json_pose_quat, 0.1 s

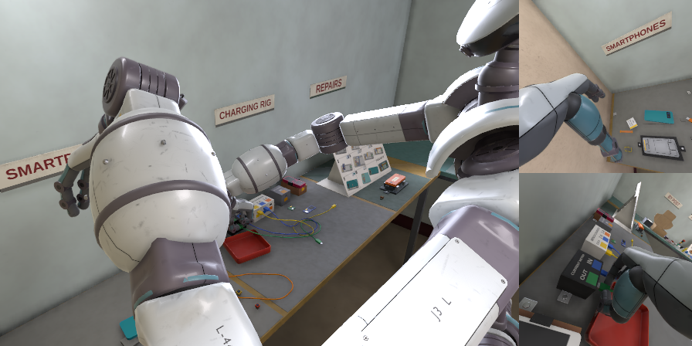R 709 -196 40, 0 -5 -100, -36 -93 5, 3, tips 25 40 133, 28 71 135, 9 55 79. L 620 414 488, 0 0 -100, -99 -17 0, 119, tips 22 14 152, 30 -130 154, 6 -130 154. Base. Camera 137 771 825, 41 -80 -44, -89 -46 0
{"right": {"position": [0.709, -0.196, 0.040], "rotation": [0.024, 0.983, -0.182, 0.005], "gripper": 0.003, "thumb": [0.025, 0.040, 0.133], "index": [0.028, 0.071, 0.135], "middle": [0.009, 0.055, 0.079]}, "left": {"position": [0.620, 0.414, 0.488], "rotation": [0.003, 0.764, -0.645, 0.000], "gripper": 0.119, "thumb": [0.022, 0.014, 0.152], "index": [0.030, -0.130, 0.154], "middle": [0.006, -0.130, 0.154]}, "base": [0.000, 0.000, 0.000]}

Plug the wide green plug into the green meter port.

{"right": {"position": [0.711, -0.197, 0.039], "gripper": 0.000, "thumb": [0.026, 0.050, 0.128], "index": [0.029, 0.061, 0.130]}, "left": {"position": [0.621, 0.414, 0.488]}}
